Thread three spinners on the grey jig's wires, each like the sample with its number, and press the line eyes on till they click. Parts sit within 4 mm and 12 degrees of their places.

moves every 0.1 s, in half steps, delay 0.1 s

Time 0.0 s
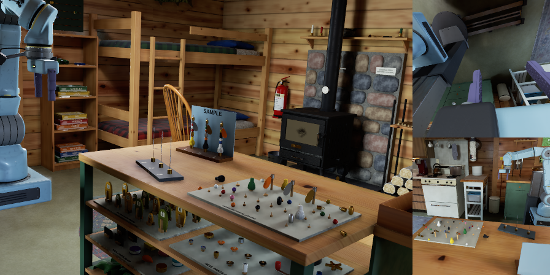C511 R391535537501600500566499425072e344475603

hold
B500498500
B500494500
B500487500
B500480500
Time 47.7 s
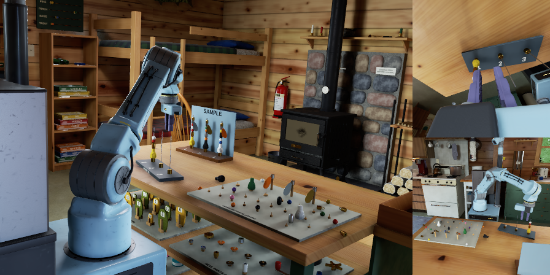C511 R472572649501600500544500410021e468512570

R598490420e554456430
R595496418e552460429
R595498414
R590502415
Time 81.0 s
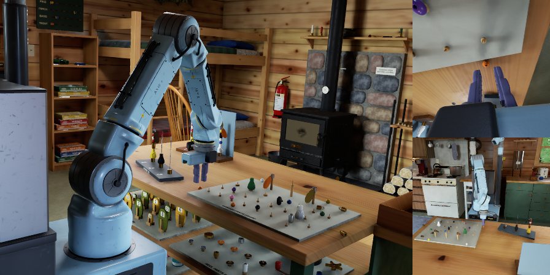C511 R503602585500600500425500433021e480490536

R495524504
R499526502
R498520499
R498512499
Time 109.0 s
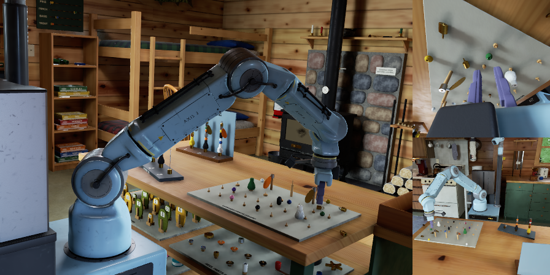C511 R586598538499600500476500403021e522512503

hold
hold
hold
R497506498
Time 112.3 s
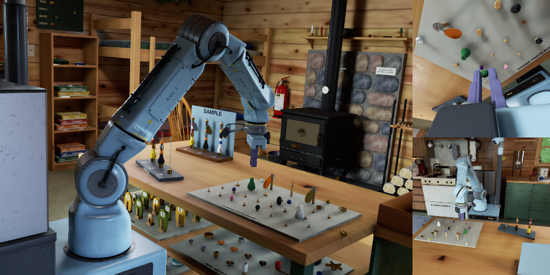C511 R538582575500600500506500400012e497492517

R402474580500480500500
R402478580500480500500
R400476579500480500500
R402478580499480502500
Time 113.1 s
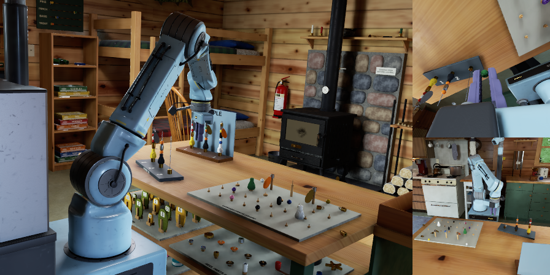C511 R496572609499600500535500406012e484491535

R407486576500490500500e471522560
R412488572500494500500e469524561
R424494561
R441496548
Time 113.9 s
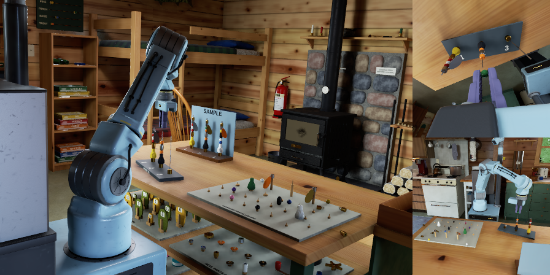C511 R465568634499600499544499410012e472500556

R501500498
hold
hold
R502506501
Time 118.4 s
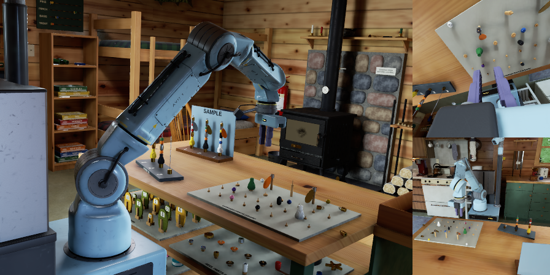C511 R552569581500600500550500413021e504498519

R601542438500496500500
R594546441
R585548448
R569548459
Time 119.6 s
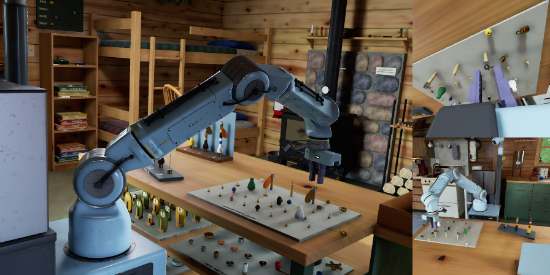C511 R586590560500600500552500414021e523516513

R499514494500498500500
R499524494
R499528497e510512492
R500522500
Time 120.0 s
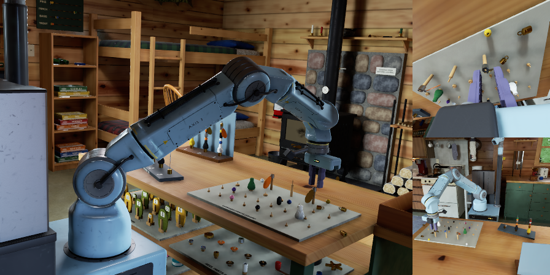C511 R585593559500600500553500415021e524517513

R501514498
R500506500
hold
R500500500500500500488
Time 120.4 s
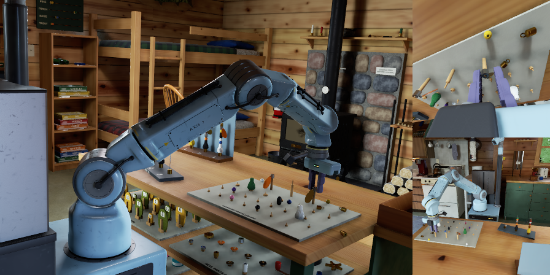C511 R586596559500600500553500415021e525518512

hold
hold
hold
hold
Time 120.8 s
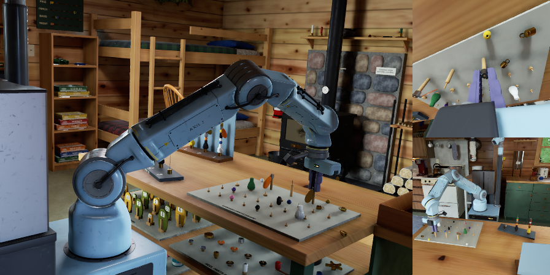C511 R586596559500600500553500415011e525518512

R500500500500500500497
hold
hold
R500480500
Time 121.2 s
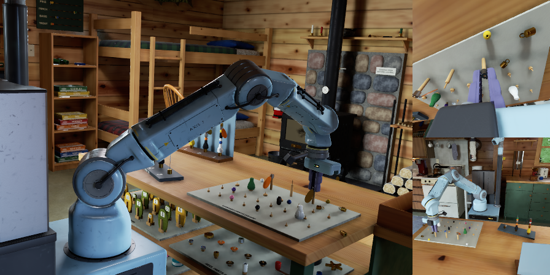C511 R586596559500600500553500415011e525518512

R499458502
R489434507
R473426516500496500500
R441428536500484500500
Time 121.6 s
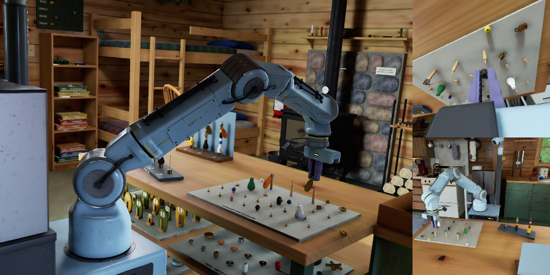C511 R584586560500600500553500415011e523515512

R412438556500474500500
R395454564500466500500e451450509
R391466568500460500500
R391474568499458502500
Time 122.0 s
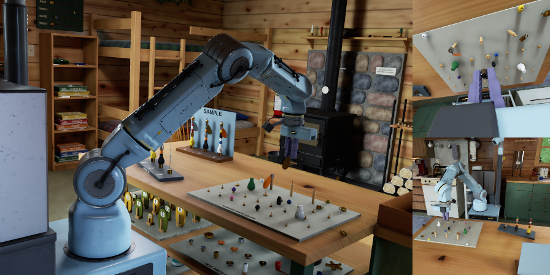C511 R565574572500600500569499428011e512504514

R387478570499456502500
R387482570501456503500
R391486568502460501500e469482523
R387488570500458500500e470486528
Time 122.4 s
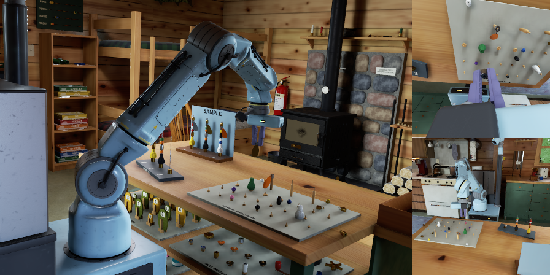C511 R541569587500600500589500454011e503497519

R388490569500458500500e471492534
R387492570499458502500e473496539
R387494570499458502500e474500545
R387494570500458500500e473504549
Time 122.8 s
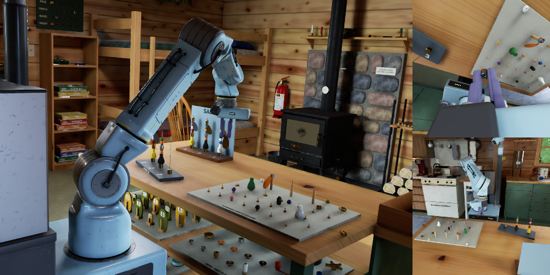C511 R516567602500600499599500484011e497495526

R388496569500460500500e474508552
R389498570500460500500e474514557
R387500570500462500500e472518563
R391500568500472500500
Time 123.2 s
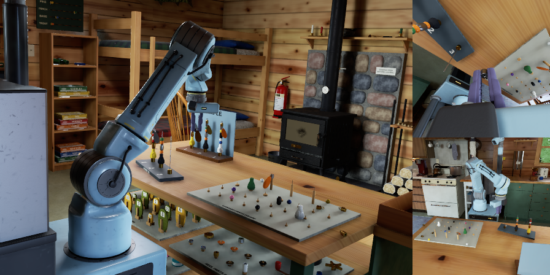C511 R492567617501600499599500515011e491496537

R398500563500482500500
R414502554
R430502543
R453500529
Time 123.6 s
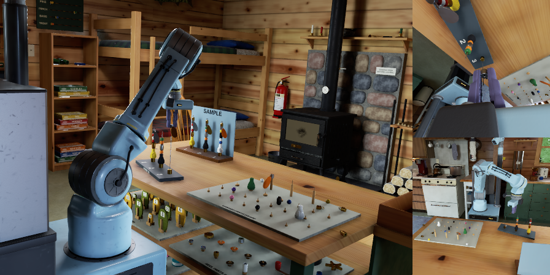C511 R471567630501600498597500526011e483501551

R472500518
R489502507
hold
R500500500
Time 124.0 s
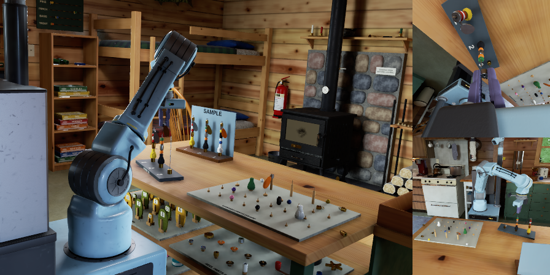C511 R466567634501600499597500526011e479502555

hold
hold
R496508495
R492518490
R493516493
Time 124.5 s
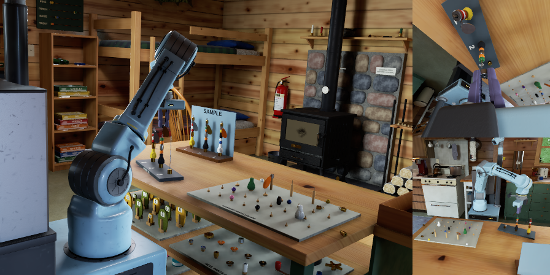C511 R465568633501600499597500525011e479502555

R498510499
R500510500
R500514500500498500500
R500526500
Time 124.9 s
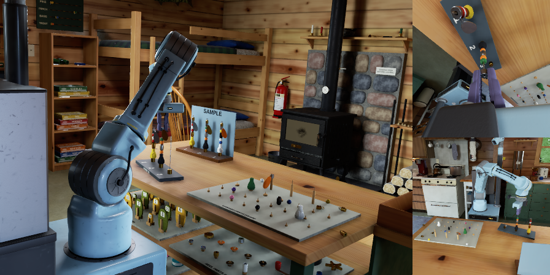C511 R464571632501600499597500526011e480502555

R498536499
R498526499
hold
hold
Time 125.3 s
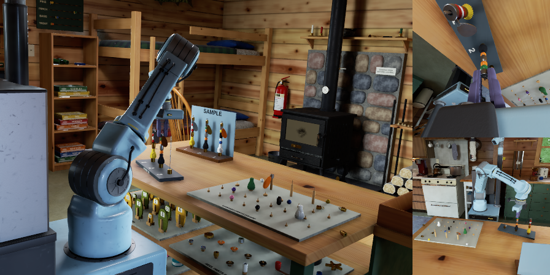C511 R464576632501600499596500526011e481504556

R498500499500500500510
hold
hold
hold
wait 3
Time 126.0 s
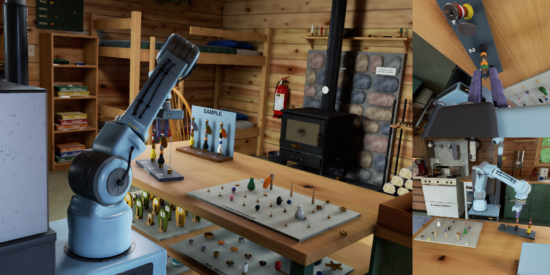C511 R464576632501600499596500526018e481504556

hold
R501498498e508504498
R502488489
R505476473
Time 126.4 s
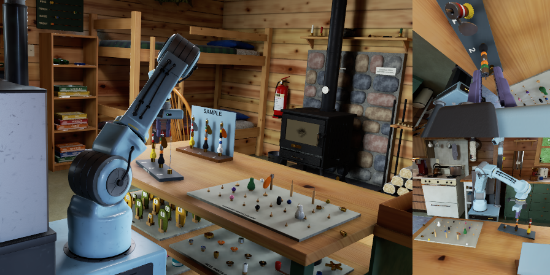C511 R464576632501600499596500526021e481504556

R520460446500504500500
R541454424500508500500
R565462409500516500500
R578478403499524502500
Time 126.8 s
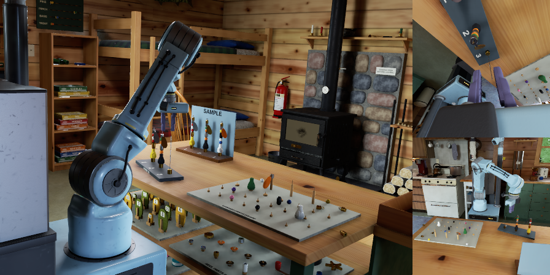C511 R470568619501600499598499522021e482496545

R590492403499530502500e512460406
R591498406500532500500e509468415
R592506407500534500500e503474421
R593512410500532500500e501480432
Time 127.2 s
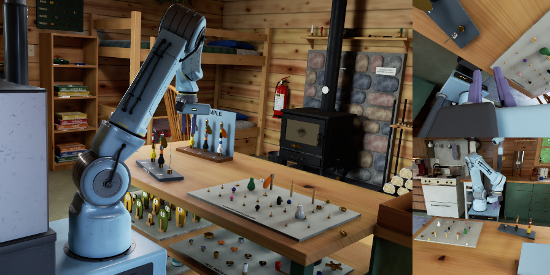C511 R489566598500600499600500500021e484487525

R597516410500532500500e503486440
R596518412500532500500e505492447
R598522413500534500500e510496454
R596524416500532500500e516500460
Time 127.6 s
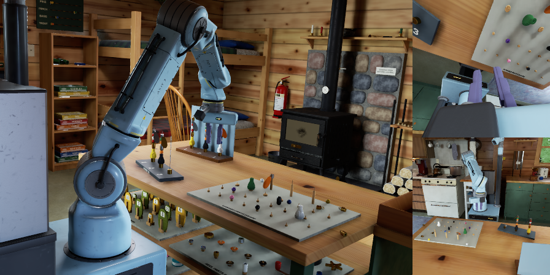C511 R510570578499600500597500475021e485484511

R595526418498532499500e523506465
R596530416498534499500e529512466
R595532418500532500500e535514468
R597534417500532500500e541520469
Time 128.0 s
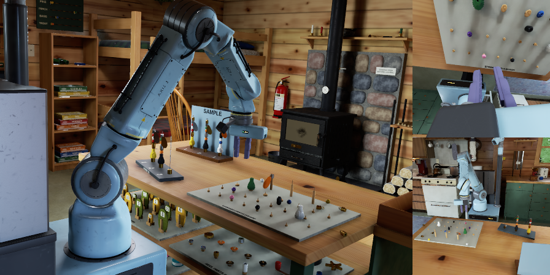C511 R531576560500600500588500452021e490485503

R599536418501532498500e545524470
R594538422501528498500e547530471
R591540423500520500500e549534472
R586542429498512499500e550538473
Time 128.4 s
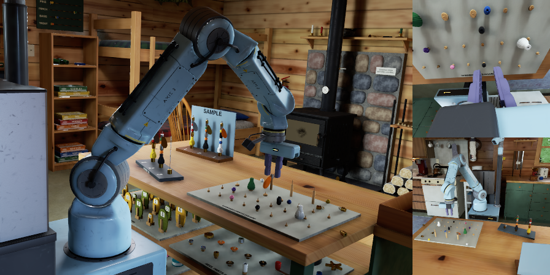C511 R552584543500600501575501434021e499490496

R572540442498506499500
R554534456
R534526472
R520518484
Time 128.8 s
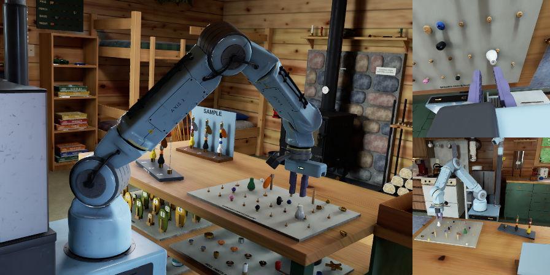C511 R566592531500600500572500431021e509498491

R507508493
hold
R500500500
hold
R500502500
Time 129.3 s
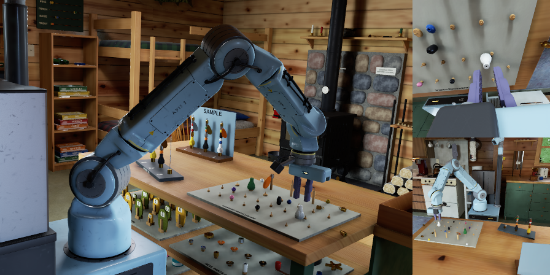C511 R568594529500600500572500431021e511500490

R499506497
R499514494
R500522496
R501524498
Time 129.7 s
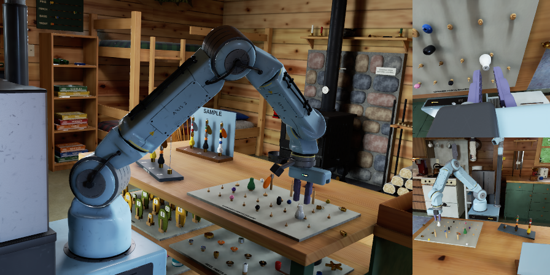C511 R568596529500600500572500431021e512500490

R500520500
R501512498
hold
hold
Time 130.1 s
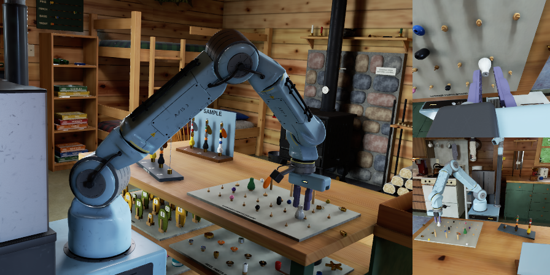C511 R568599528500600500572500431021e514502490

R500500500500500500489
hold
hold
hold
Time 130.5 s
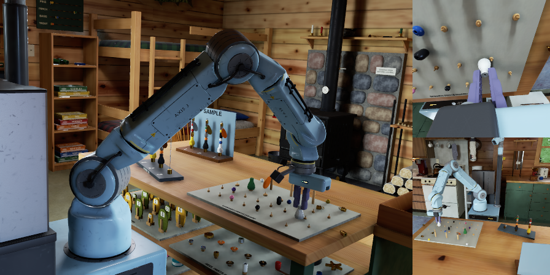C511 R568600528500600500572500431012e514502490

R500500500500500500497
hold
hold
hold
R499484502
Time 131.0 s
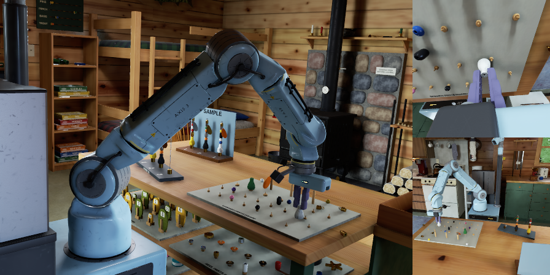C511 R568600528500600500572500431011e514502490

R493466507
R470452528501502498500
R445446550500504500500
R426444569500508500500e448458529
